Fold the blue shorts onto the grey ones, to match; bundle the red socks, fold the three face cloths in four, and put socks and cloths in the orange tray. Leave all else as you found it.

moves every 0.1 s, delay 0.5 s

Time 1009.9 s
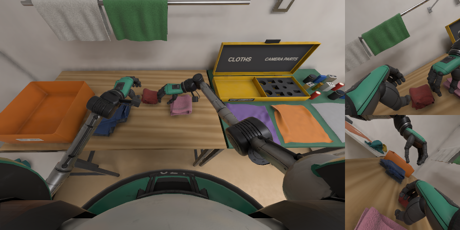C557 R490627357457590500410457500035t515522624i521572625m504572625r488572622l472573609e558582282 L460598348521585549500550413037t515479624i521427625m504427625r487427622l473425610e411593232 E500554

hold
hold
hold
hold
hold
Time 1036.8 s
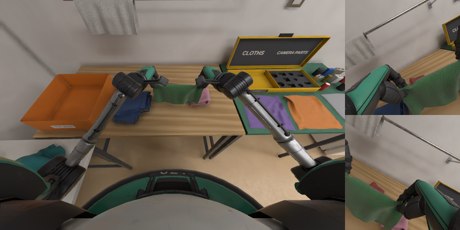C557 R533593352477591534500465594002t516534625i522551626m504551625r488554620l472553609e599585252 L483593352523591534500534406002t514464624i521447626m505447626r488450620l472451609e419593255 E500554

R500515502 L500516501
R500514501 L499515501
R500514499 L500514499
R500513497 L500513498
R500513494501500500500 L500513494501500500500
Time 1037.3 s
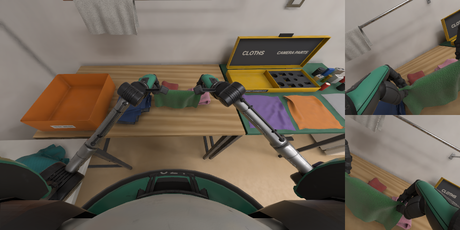C557 R533602352478592533500466594002t516534625i522551626m504551625r488554620l472553609e599586250 L483602352523592533500534406002t514464624i521447626m505447626r488450620l472451609e419594251 E500554

R500512490503500500500 L500512489503500500500
R500511486504500500500 L500511485504500500500
R500511484504500500500 L501511484504500500500
R500512484503500501500 L501512484503500500500
R500512485503500500500 L500512485503500500500
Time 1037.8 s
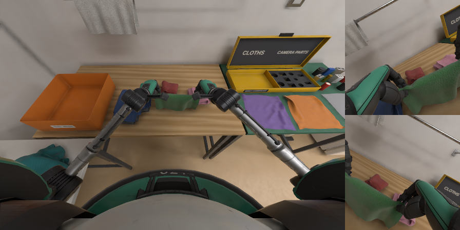C557 R533610352478592534500466594002t516534625i522551626m504551625r488554620l472553609e598587246 L483610352522592533500534406002t514464624i521447626m505447626r488450620l472451609e418595248 E500554

R500513485503500500500 L500513485503500500500
R500513484 L500513484
R500513483502500500500 L500513483502500500500
R500512484502500500500 L500512484
R500512485502500500500 L501512484502501500500
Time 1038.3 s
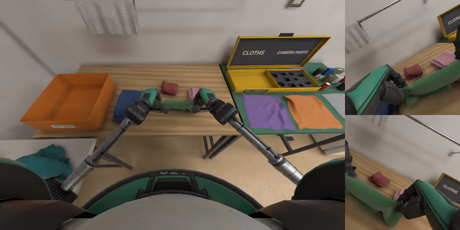C557 R533616345477589539500460592002t516534625i522551626m504551625r488554620l472553609e598589236 L483616345522589539500540408002t514464624i521447626m505447626r488450620l472451609e418597237 E500554

R500511485502500500500 L501511485
R500511486 L500511486501500500500
R500510486501500500500 L500510487502500500500
R501509487501500500500 L500509487e501497485
R501508487502500500500 L500509487501500500500e501497486
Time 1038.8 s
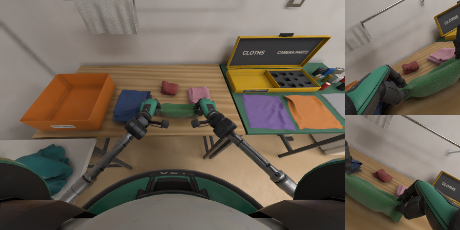C557 R533623337477587543500456590002t516534625i522551626m504551625r488554620l472553609e596590225 L483623336522588543500544410002t514464624i521447626m505447626r488450620l472451609e418597226 E500554

R500508488 L500508487501500500500e502498486
R500508489501500500500 L500508488501500500500e503499486
R500507490501500500500 L500507490e504498487
R500507491501500500500 L500507491501500500500e505498488
R500506492502500500500 L501506492502500500500e505498489
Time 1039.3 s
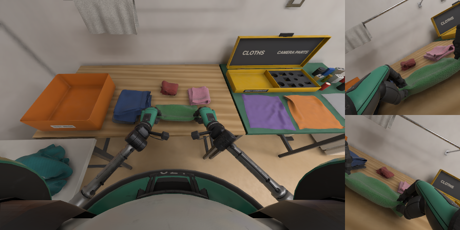C557 R533628329477586545499454589002t516534625i522551626m504551625r488554620l472553609e594590216 L483628329522586545500547412002t515464624i521447626m505447626r488450620l472451609e419596218 E500554

R500505493 L501505493
R500503496501500500500 L500503496501500500500
R500501499
hold
hold
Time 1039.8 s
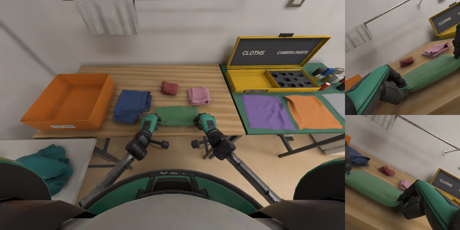C557 R533633324477585547499452587002t516535625i522551626m504551625r488554620l472553609e590590209 L483633324522585547500548412002t515464624i521447626m505447626r488450620l472451609e421595211 E500554

hold
R499500499499500500500t502529488i497482492 L500500499498499500500
R499500498497501499500t501519492i498491496m500499498r500505501l499505501 L500500498497499501500t502483494i499507497m500502498r500495501l499494501
R499500498495501499500t500501498i499508500m499512500r500511501l499511501 L500500498495499501500t501501499i500492500m499490499r500487501l498487501
R500500498494500499500t500488499i500514499m500519500r500516501l499518501e514497512 L499500498494499501500t501513500i500482500m499482500r500484501l500475500
R500500498493500500500t500485500i499519500m500516500r500511500l500514500 L499500498493500500500t501516500i501480500m499483499r500482500l501481499
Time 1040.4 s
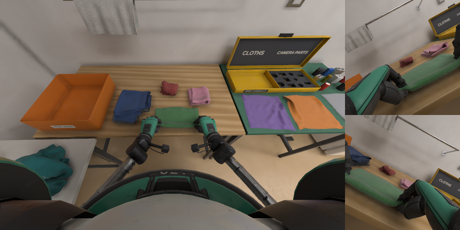C557 R533634323477585548499450587002t516535625i522551626m504551625r488554620l472553609e589590207 L483634322522585548500550413002t515464624i521447626m505447626r488450620l472451609e422595210 E500554

R500500497492500500500t500485501i500518499m500513500r500509500l500509500 L500500498492500500500t500516501i500485499m500488500r500489500
R500499498490500500500t500493500i500510499m500505500l501506499 L500499498490500500500t500507500i500495499m500496499r500493500l501495499
R501500497488500499500t500499500i500503499 L499499498489500500500t500501500m500499500l500498500
R501499498488500499500i500499500 L499500498488500500500
R501499497488500500500i500499501 L499500497488500500500
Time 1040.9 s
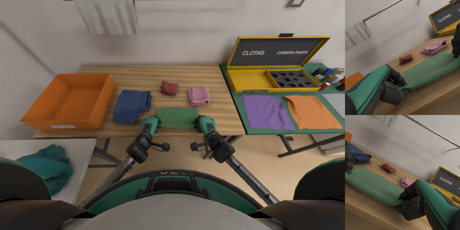C557 R533634321479588542500457590017t515530624i521560625m504565625r488567621l471566610e594589211 L483634321521588542501543410019t515469624i521436626m504434626r487436622l471433610e419595212 E500554

R501499497489500500500 L499499497489500500500
R501499496490499500500 L499499496490500500500
R501499495491499500500 L499499495491500500500
R501499494492500500500e507495510 L499498494492500500500
R501499493493500500500e506496508 L499498494493500500500
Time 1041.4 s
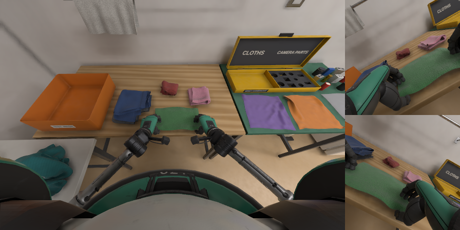C557 R533634319479595525500475597037t515521624i521573625m504573625r488573621l472575609e600587220 L483634319521595524501525403037t515479624i521427625m504427625r487427622l472425609e416595220 E500554

R501499493493500500500 L499499494493500500500
R502499494494500500500 L498500494494500500500
R501498495495500500500 L498499495495500500500
R501499495496500500500 L499499494496500500500
R501499494496500500500 L499499494496500500500
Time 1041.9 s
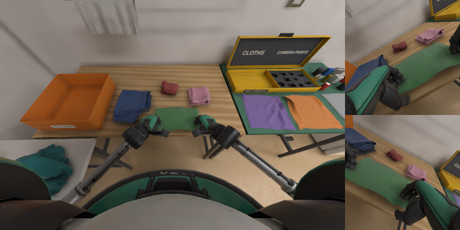C557 R534634316479597508500492600037t515521624i521573626m504573625r488573621l472575609e603585225 L482634316521597508501508400037t515479624i521427625m504427625r487427622l472425609e415595223 E500554

R502499494497500500500 L499499494497500501500
R502499495497500500500 L499499495497500500500
R501499495 L499499495
R501499495499500500500 L498499495499500500500
R501497495 L498496496
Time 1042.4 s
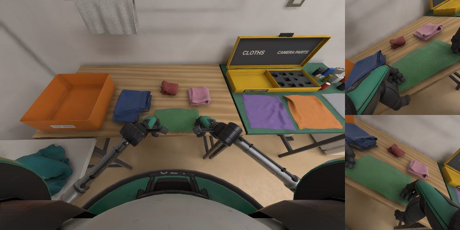C557 R534633313479598499500501600037t515521624i521573626m504573625r488573621l472575609e604584226 L482633312521598499501499400037t515479624i521427625m504427625r487427622l472425609e414595224 E500554

R501493496 L499493496
R502489496501500500500 L499490496501500500500
R502486497502500500500 L499487496502500500500
R502484497503500500500 L499483497503500500500
R501483497504500500500 L499483497503500500500
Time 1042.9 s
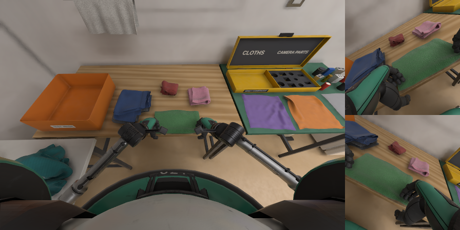C557 R535633309479598495500505600037t515521624i521573626m504573625r488573621l472575609e606583225 L481633309521598495501495400037t515479624i521427625m504427625r487427622l472425609e413594223 E500554

R501489498 L499489498502500500500e495496500
Le496497501
hold
hold
R500498502500496499500t500497500i500503500m500503500r500503500l500503500 L498495502501500500500t500503500i500497500m500497500r500496500l500496500
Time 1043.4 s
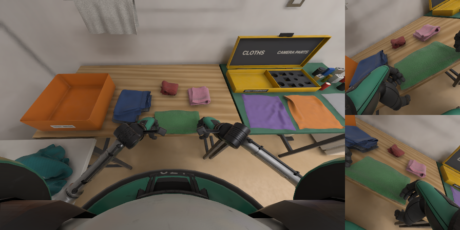C557 R536626308479598499500501600037t515521624i521573626m504573625r488573621l472575609e608580224 L480626308521598499501499400037t515479624i521427625m504427625r487427622l472425609e412593222 E500554

R500497504500492499500t500495500i500505500m500505500r500505500l500505500 L496491503502500500500t500505500i500496500m500495500r500495500l500495500
R500497505500490499500i500504500 L495488505502500501500l500495500
R500497505501490499500 L494488506502500501500
R500497506501489499500 L493486507503500500500
R500497506501487499500 L492485507503501500500
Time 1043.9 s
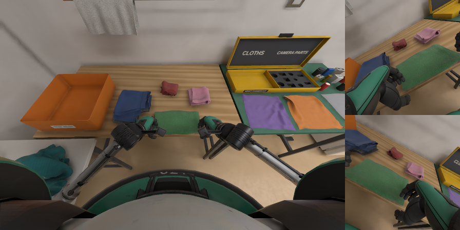C557 R536625308479598500499500600037t515521624i521573626m504573625r488573621l472575609e609579224 L480625307521598500501500400037t515479624i521427625m504427625r487427622l472425609e411593222 E500554

R499497507501486498500 L491484508504501500500
R499497507501486498500 L491484509504500501500
R500498507501485499500 L490483509504500501500
R500498508502485499500 L489481510504500500500
R500498508502484499500 L488480511504500500500
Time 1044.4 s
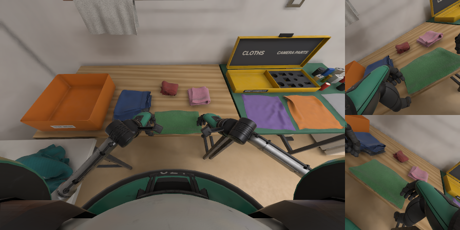C557 R536623310482598497480499598046t515516624i521577626m504578625r488578621l472580609e613575230 L477618310521598505501505400046t515484624i521423625m504422625r487422622l473420609e408592224 E500554

R499498508502483499500 L487480512505500501500
R499499508502483499500 L486480513505500501500
R499500508502483499500 L486479513505500500500
R499500508502483499500 L485479514505500500500
R499499508502482499500 L485479515506499500500
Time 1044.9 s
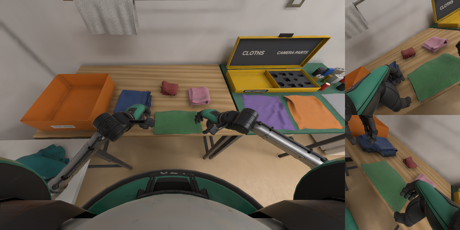C557 R536622314486599495454498589046t515516624i521577626m504578625r488578621l472580609e616571237 L472609316520597512500512401046t515484624i521423625m504422625r487422622l473420609e405590226 E500554

R499500508502482499500 L484479515506499500500
R499502508502483500500 L484479515506500501500
R499503507502483500500 L483479516506500501500
R498504506502483500500 L482479517506500500500
R499504507503484500500 L482480517506500500500
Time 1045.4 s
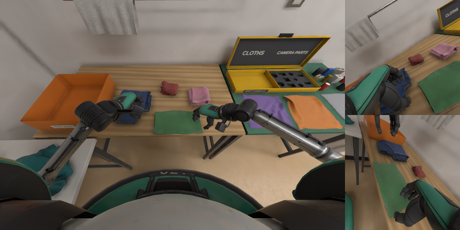C557 R535622318490599495429497570046t515516624i521577626m504578625r488578621l472580609e616569245 L464598323519596520500521402046t515484624i521423625m504422625r487422622l473420609e401587230 E500554

R499505507503484500500 L483481517506500500500
R499505507502485499500 L483482516505500501500
R498506506502485500500 L483482516505500501500
R498506505502486500500 L483483516505499500500
R499506505502487500500 L484484515505499500500
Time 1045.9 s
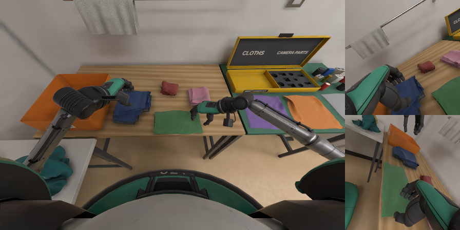C557 R535624322493600496410495544046t515516624i521577626m504578625r488578621l472580609e613571251 L455587332518593531500531405046t515484624i521423625m504422625r487422622l473420609e397584233 E500554

R499505505502489500500 L485485514505500500500
R499505505501490500500 L486486513505500500500
R499505504501490500500 L487487512505500500500
R499504503501491500500 L489489510504500500500
R499503501501495501500 L493494506
